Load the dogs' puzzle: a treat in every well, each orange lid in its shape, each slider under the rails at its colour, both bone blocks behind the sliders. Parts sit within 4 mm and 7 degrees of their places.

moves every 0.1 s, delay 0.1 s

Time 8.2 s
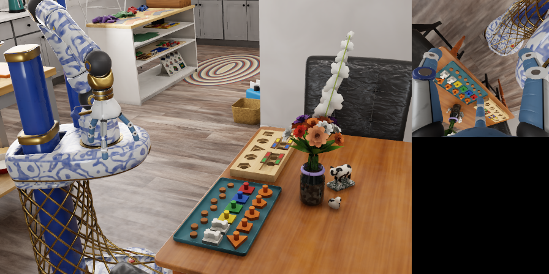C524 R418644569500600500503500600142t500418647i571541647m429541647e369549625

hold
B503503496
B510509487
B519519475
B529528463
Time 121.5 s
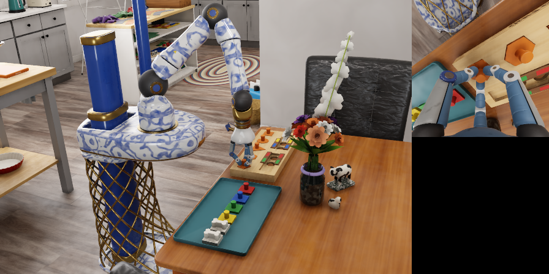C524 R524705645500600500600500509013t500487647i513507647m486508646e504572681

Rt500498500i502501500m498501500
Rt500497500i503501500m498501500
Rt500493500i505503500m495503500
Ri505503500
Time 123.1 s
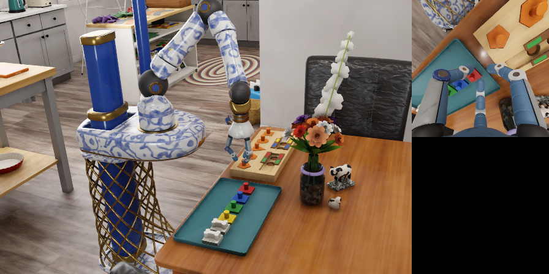C524 R521691624500600501600500495029t500478647i520511647m480512646e500566675

R490506440499508500500
R490512445499508500500e516522461
R492518454500506500500e515524465
R495520472500504500500e512520475
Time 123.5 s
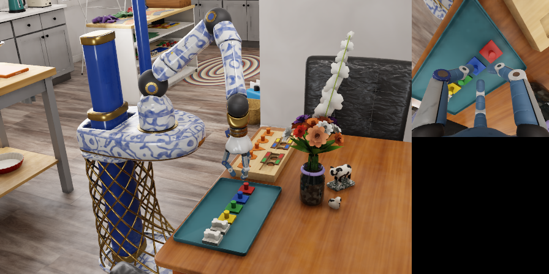C524 R517695600500600500599500483029t500478647i520511647m480512646e507573659

R498516488499503500500
R499508497
hold
hold
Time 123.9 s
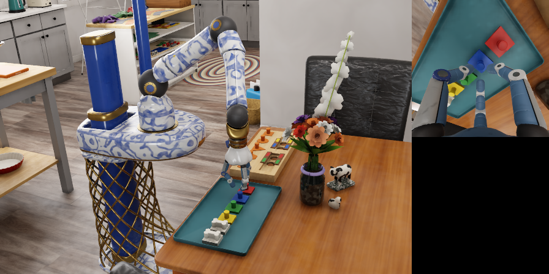C524 R516701595500600500598500480029t500478647i520511647m480512646e511579652

hold
R500509500
R500517500t500503500i497498500m502499500
R500519500t500506500i495497500m504497500
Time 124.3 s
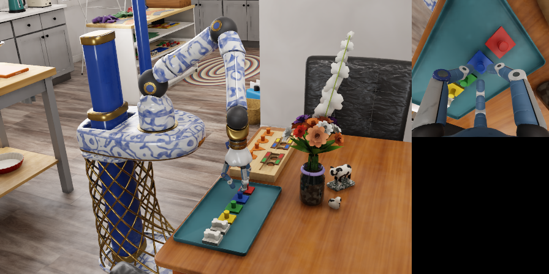C524 R516703595500600500598500480029t500478647i520511647m480512646e511580651

R500515500
R500509500t500505500i495497500m504497500
Rm504498500
Rt500504498i495497497m504498498
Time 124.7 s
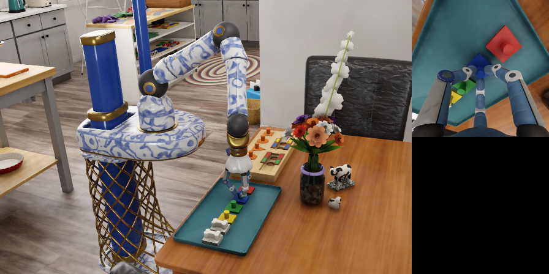C524 R517708595500600500598500480018t500484647i515508647m484509647e513584648

Rt500507497i490495495m509495496
R500498500
R500489500500498500500i492496496
R501478502500495499500
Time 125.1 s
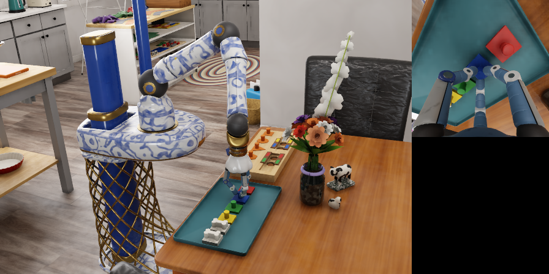C524 R517708595500600500598500480014t500486646i512507646m486508646e513583648

R505472509500490499500m507496496e490481518
R511473520500486500500i493496497
R521481537500482501500t500505498i494496497m506497497
R529491552500480501500
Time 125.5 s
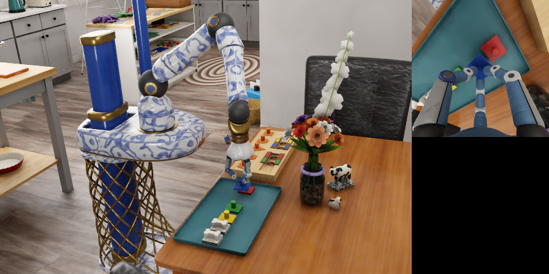C524 R520697601500600500600500496014t500486646i513507646m486508646e509576655

R533498559500478500500e497492539
R535500561500476500500i494497497e498496539
R534500560501475500500e497498536
R535500561501475500500t500504498
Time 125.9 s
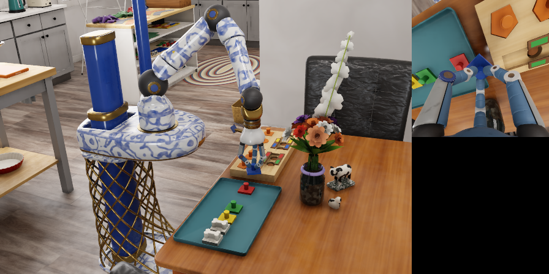C524 R535696628500600500594500533014t500486646i513507646m486508646e506572674

R534500561500475500500
R534500560500474500500m505497497
R534499559501474500500e498506529
R534499560501474499500e499509528
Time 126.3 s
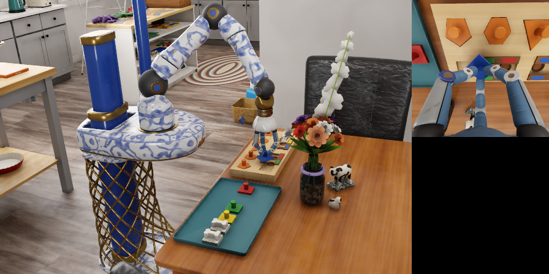C524 R547696651500600499579501562014t500486646i513507646m486508646e504573684

R533500560501475499500t500505498m507496497e500511526
R533500560501476499500i493496497e501513524
R534500559500477500500t500506497i493496496
R535501560500478500500
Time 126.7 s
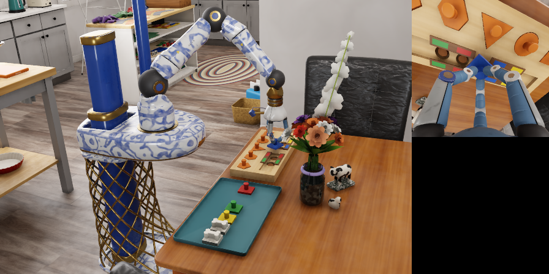C524 R561696676500600500552500585014t500486646i513507646m486508646e504577696

R534502559501480499500
R532504556501482499500t500505498i494496497e508525517
R525506543501486499500e507524514
R517508529501490499500i493495496m508496496
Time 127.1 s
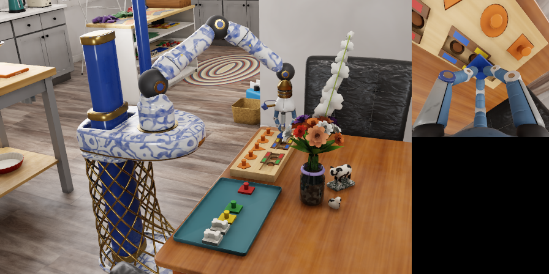C524 R574697700499600499526501596014t500486646i512507646m486508646e506587704

R508505513501495499500
hold
Ri493496497m507496497
hold
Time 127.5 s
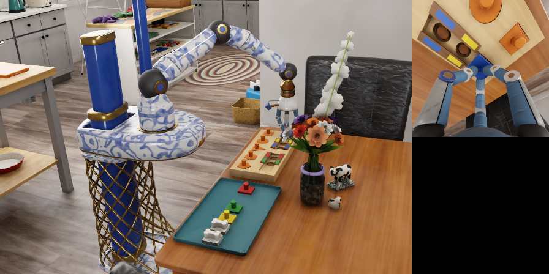C524 R577699706500600500520500598014t500486646i513507646m486508646e508592707

hold
hold
R500502499i494497497m506497497
R500505499500499500500t500505498
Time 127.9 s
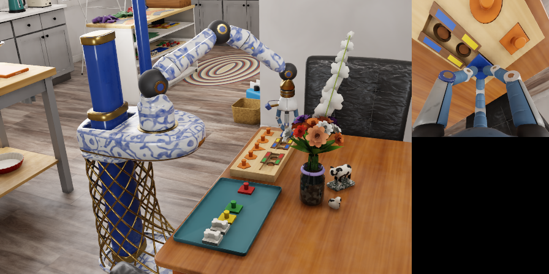C524 R577699706500600500520500598014t500486646i513507646m486508646e508592706

R500507500i495497497m505497497
R500508500t500504498
R500508500
R500508500
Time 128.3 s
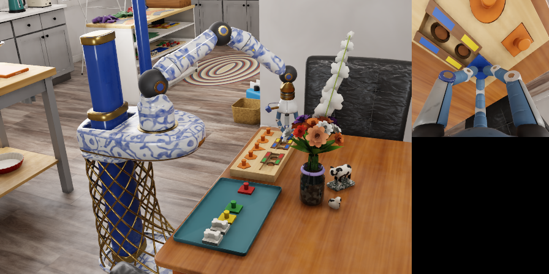C524 R577703705500600500519500598014t500486646i513507646m486508646e509594706

R500505500t500506497i493497497m507496497
Ri492496496m508496496
Rt500507497m508495496
Ri492495496m509495496
R499500498i491495496
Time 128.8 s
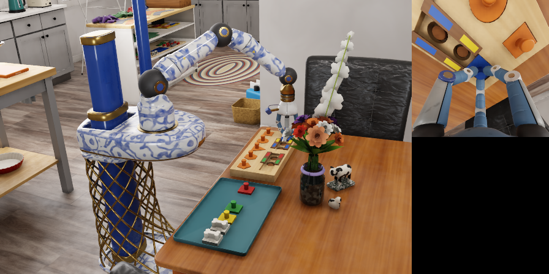C524 R577704705500600500519500598014t500486646i513507646m486508646e509595706

R496500492
R493500484
R488500474
R484500467t500505497i493495496m508495496
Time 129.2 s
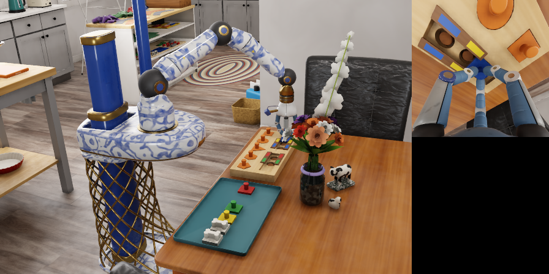C524 R575704701500600500519500598013t500487646i512507646m486508646e509593705

R482500464m507495496e498485487
R483500464t500504498i495497497m505497497e499487487
R487499471t500502499i498499499m502499499
R490499477t500500501i500501500m500501500
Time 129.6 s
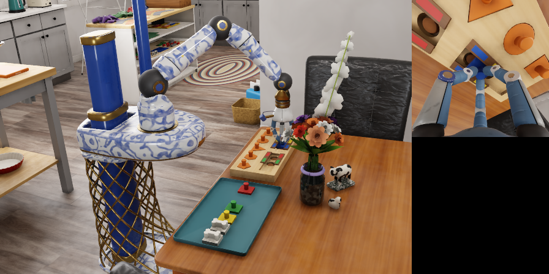C524 R568704685500600500519500598014t500486646i513507646m486508646e509586698

R495500488t500499500i501501500m499501500
R498500496t500498500i502501500m498501500
Rt500497500i502501500m498501500
Rt500494500i505503500m495502500
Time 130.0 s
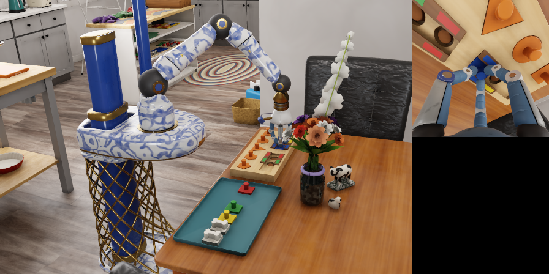C524 R566704682500600500519500598018t500484646i515509647m484510646e509584696

Rm496502500
Rt500496500m498501500
Rt500498500i502501500
R500493500500501500500
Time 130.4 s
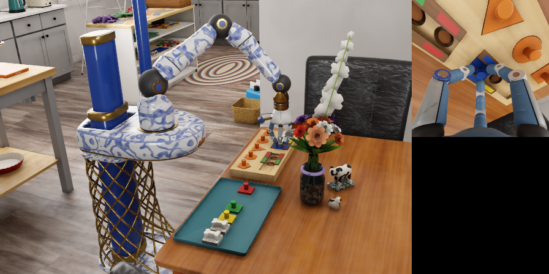C524 R566704682500600500519500598028t500479646i519511647m481511646e509585696

R500483500500502500500t500499500
R497477495500504500500m500500501
R493476487500507500500
R485483473500510500500
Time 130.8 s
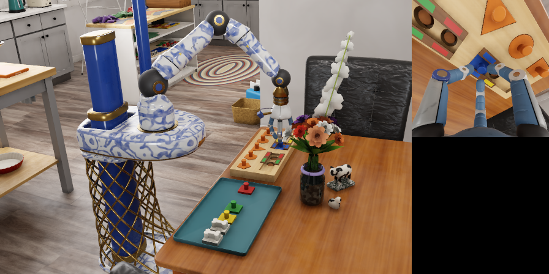C524 R565696680500600500525500597029t500478646i519511647m481511647e506579695

R475491457500512500500e492484484
R469497446500513500500e495486479
R468499443500513501500e497487475
R468499442500514501500e499489472
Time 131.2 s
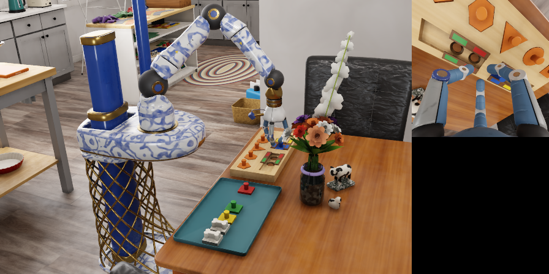C524 R556693662501600500540499592029t500478646i519511647m481511647e503574689

R467500441500515501500
R467500442499516500500
R467500442499516500500
R467500441499516501500e500498470
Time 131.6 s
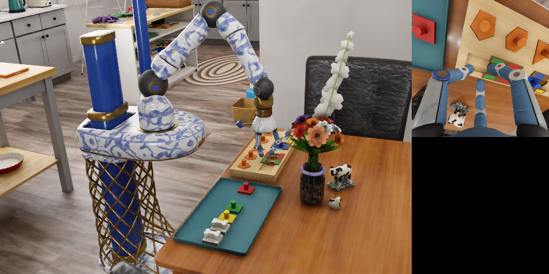C524 R542693638501600500559499581029t500478646i519511647m481511647e503569676

R467500441500516501500e501501470
R468500443500515500500e501503469
R467500443500515500500
R467500441499515501500
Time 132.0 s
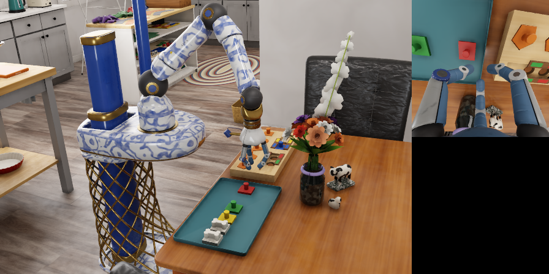C524 R527694610501600501577499563029t500478646i519511647m481511647e503570659

R468500442499515501500
R467501442499515500500e500510463
R467502441500514500500e499513462
R468504443500512500500e498517461
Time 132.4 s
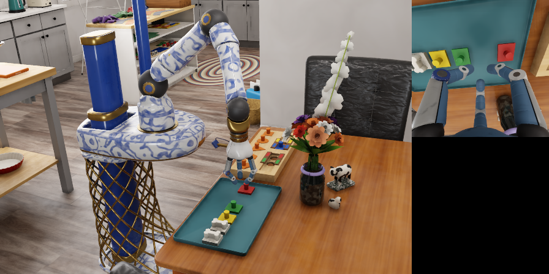C524 R514694585500600501589500545029t500478646i519511647m481511647e504574642

R469508445499511500500e497520460
R475513457499509500500
R483516471499507500500
R492513486499504500500
